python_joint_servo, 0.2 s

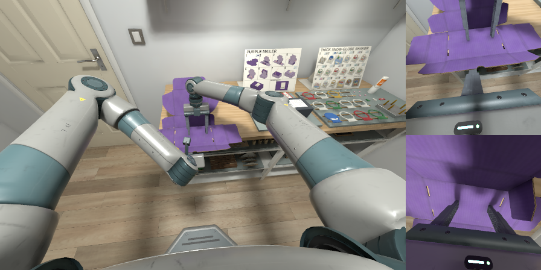R joints 78 9 -86 62 90 -95 53, 654 -30 817, -24 0 -97, 1 -100 0, 88. L joints 90 9 -125 135 31 -94 138, 494 16 826, 68 -6 -73, -2 -100 6, 0. Torso joints 667. Base. Head -6 49. Camera 129 -9 1389, 66 -6 -75, -10 -100 0
right.servo_j([1.360, 0.164, -1.495, 1.090, 1.563, -1.663, 0.918])
right.gripper.move(0.088)
left.servo_j([1.575, 0.151, -2.174, 2.353, 0.544, -1.646, 2.411])
left.gripper.move(0.000)
torso.move(0.667)
base.move(0.000, 0.000, 0.000)
head.move(-0.098, 0.851)

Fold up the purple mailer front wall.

right.servo_j([1.342, 0.160, -1.502, 1.075, 1.553, -1.643, 0.906])
left.servo_j([1.660, 0.203, -2.117, 2.328, 0.621, -1.563, 2.331])
torso.move(0.664)
head.move(-0.095, 0.850)
